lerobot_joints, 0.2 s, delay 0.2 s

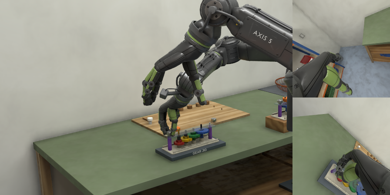R joints 87 22 -99 101 51 -95 115, 513 -78 941, 1 1 -100, 84 -55 0, 16, tips 16 29 125, 25 60 126, 6 60 125, -10 43 56, -22 42 51. L joints 60 112 -27 110 108 -82 10, 312 476 1224, 0 0 -100, -100 0 0, 96, tips 15 12 123, 21 -106 124, 4 -106 125, -13 -107 122, -28 -104 102. Torso joints 447. Base. Camera 6 1472 1517, 34 -90 -26, -94 -34 -6
{"right_j1.pos": 87.4, "right_j2.pos": 21.7, "right_j3.pos": -99.4, "right_j4.pos": 100.6, "right_j5.pos": 51.5, "right_j6.pos": -94.8, "right_j7.pos": 114.5, "right_grip.pos": 17, "right_thumb_x.pos": 16.3, "right_thumb_y.pos": 29.2, "right_thumb_z.pos": 125.1, "right_index_x.pos": 24.6, "right_index_y.pos": 59.7, "right_index_z.pos": 125.8, "right_middle_x.pos": 6.4, "right_middle_y.pos": 60.5, "right_middle_z.pos": 125.4, "right_ring_x.pos": -10.2, "right_ring_y.pos": 43.1, "right_ring_z.pos": 55.8, "right_little_x.pos": -22.0, "right_little_y.pos": 41.9, "right_little_z.pos": 50.6, "left_j1.pos": 60.3, "left_j2.pos": 112.0, "left_j3.pos": -26.5, "left_j4.pos": 110.3, "left_j5.pos": 108.4, "left_j6.pos": -81.6, "left_j7.pos": 9.6, "left_grip.pos": 100, "left_thumb_x.pos": 15.0, "left_thumb_y.pos": 12.0, "left_thumb_z.pos": 123.1, "left_index_x.pos": 21.1, "left_index_y.pos": -105.6, "left_index_z.pos": 124.2, "left_middle_x.pos": 4.0, "left_middle_y.pos": -106.2, "left_middle_z.pos": 125.3, "left_ring_x.pos": -12.6, "left_ring_y.pos": -106.9, "left_ring_z.pos": 121.5, "left_little_x.pos": -28.2, "left_little_y.pos": -104.4, "left_little_z.pos": 102.2, "t1.pos": 446.5, "forward.pos": 0.0, "left.pos": 0.0, "turn_left.pos": 0.0}

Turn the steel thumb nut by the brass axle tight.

{"right_j1.pos": 87.5, "right_j2.pos": 21.5, "right_j3.pos": -99.4, "right_j4.pos": 100.4, "right_j5.pos": 51.7, "right_j6.pos": -95.0, "right_j7.pos": 114.4, "right_grip.pos": 35, "right_thumb_x.pos": 15.1, "right_thumb_y.pos": 22.5, "right_thumb_z.pos": 123.8, "right_index_x.pos": 24.3, "right_index_y.pos": 72.0, "right_index_z.pos": 124.7, "right_middle_x.pos": 6.4, "right_middle_y.pos": 69.6, "right_middle_z.pos": 125.1, "right_ring_x.pos": -10.1, "right_ring_y.pos": 39.9, "right_ring_z.pos": 61.1, "right_little_x.pos": -21.0, "right_little_y.pos": 38.7, "right_little_z.pos": 54.7, "left_j1.pos": 60.3, "left_j2.pos": 112.0, "left_j3.pos": -26.7, "left_j4.pos": 110.1, "left_j5.pos": 108.4, "left_j6.pos": -81.6, "left_j7.pos": 9.4, "left_grip.pos": 100, "left_thumb_x.pos": 15.0, "left_thumb_y.pos": 12.0, "left_thumb_z.pos": 123.1, "left_index_x.pos": 21.1, "left_index_y.pos": -105.6, "left_index_z.pos": 124.2, "left_middle_x.pos": 4.0, "left_middle_y.pos": -106.2, "left_middle_z.pos": 125.3, "left_ring_x.pos": -12.6, "left_ring_y.pos": -106.9, "left_ring_z.pos": 121.5, "left_little_x.pos": -28.2, "left_little_y.pos": -104.3, "left_little_z.pos": 102.2, "t1.pos": 446.5, "forward.pos": 0.0, "left.pos": -0.1, "turn_left.pos": 0.0}
